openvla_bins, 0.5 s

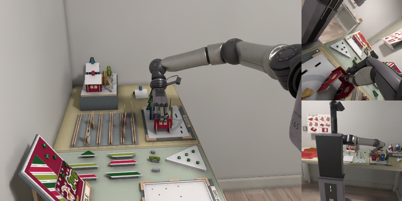R 45 70 1121, -1 94 33, 6 33 -94, 0, tips 14 34 105, 22 44 106, 6 44 106, -9 36 47. Base. Camera 614, 1 -90 -43

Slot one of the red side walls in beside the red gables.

128 142 135 128 128 128 0 128 128 128 128 128 128 128 128 128 128 128 128 128 128 128
